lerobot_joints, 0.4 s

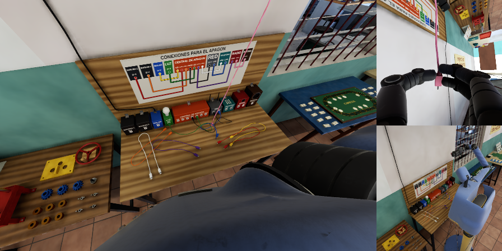R joints 130 92 -72 119 -62 42 21, 524 -431 930, 56 75 -34, -76 63 13, 6, tips 0 -17 158, 15 7 160, -15 16 160. Torso joints 879. Base. Head -20 54. Camera 121 -35 885, 55 -20 -81, -34 -94 -1
{"j1.pos": 130.0, "j2.pos": 92.3, "j3.pos": -71.5, "j4.pos": 119.3, "j5.pos": -62.3, "j6.pos": 42.3, "j7.pos": 21.1, "grip.pos": 4, "thumb_x.pos": 0.0, "thumb_y.pos": -17.5, "thumb_z.pos": 158.5, "index_x.pos": 15.2, "index_y.pos": 7.2, "index_z.pos": 160.2, "middle_x.pos": -15.2, "middle_y.pos": 15.7, "middle_z.pos": 160.2, "t1.pos": 879.0, "forward.pos": 0.0, "left.pos": 0.0, "turn_left.pos": 0.0, "pan.pos": -20.0, "tilt.pos": 54.1}

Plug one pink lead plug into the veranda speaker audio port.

{"j1.pos": 129.9, "j2.pos": 92.2, "j3.pos": -71.6, "j4.pos": 119.3, "j5.pos": -62.3, "j6.pos": 42.2, "j7.pos": 21.1, "grip.pos": 0, "thumb_x.pos": 0.0, "thumb_y.pos": -9.3, "thumb_z.pos": 154.4, "index_x.pos": 15.2, "index_y.pos": 0.1, "index_z.pos": 156.9, "middle_x.pos": -15.2, "middle_y.pos": 8.6, "middle_z.pos": 157.0, "t1.pos": 879.1, "forward.pos": 0.0, "left.pos": 0.0, "turn_left.pos": 0.0, "pan.pos": -20.0, "tilt.pos": 54.1}
